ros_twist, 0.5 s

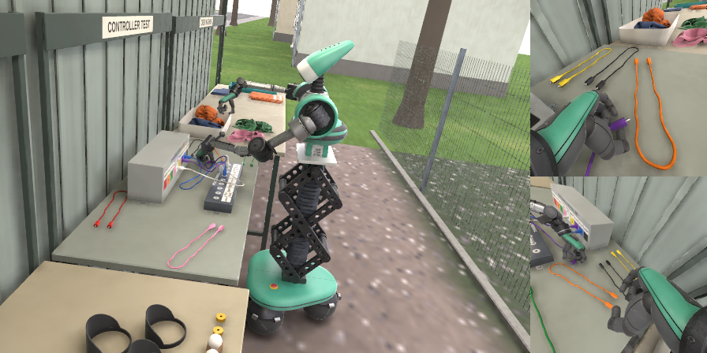R 488 -413 1035, -15 25 -96, 87 49 -1, 16, tips 17 25 107, 17 68 108, 6 44 75, -10 41 66, -21 39 60. L 522 -126 828, -33 -37 -87, -74 68 -1, 14, tips 17 -26 107, 17 -68 107, 6 -43 74, -9 -41 66, -21 -39 60. Base. Camera 235 2073 1646, -1 -93 -36, -99 -4 13

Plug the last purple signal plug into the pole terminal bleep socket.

right_twist: {linear: {x: 0.000, y: 0.000, z: 0.000}, angular: {x: 0.00, y: 0.00, z: 0.00}}
right_gripper: {position: 0.016}
right_thumb: {thumb_x: 0.000, thumb_y: 0.000, thumb_z: 0.000}
right_index: {index_x: 0.000, index_y: 0.000, index_z: 0.000}
right_middle: {middle_x: 0.000, middle_y: 0.000, middle_z: 0.000}
right_ring: {ring_x: 0.000, ring_y: 0.000, ring_z: 0.000}
right_little: {little_x: 0.000, little_y: 0.000, little_z: 0.000}
left_twist: {linear: {x: 0.001, y: 0.001, z: -0.025}, angular: {x: 0.00, y: 0.00, z: 0.00}}
left_gripper: {position: 0.015}
left_thumb: {thumb_x: 0.000, thumb_y: 0.000, thumb_z: 0.000}
left_index: {index_x: 0.000, index_y: 0.000, index_z: 0.000}
left_middle: {middle_x: 0.000, middle_y: 0.000, middle_z: 0.000}
left_ring: {ring_x: 0.000, ring_y: 0.000, ring_z: 0.000}
left_little: {little_x: 0.000, little_y: 0.000, little_z: 0.000}
cmd_vel: {linear: {x: 0.000, y: 0.000}, angular: {z: 0.000}}
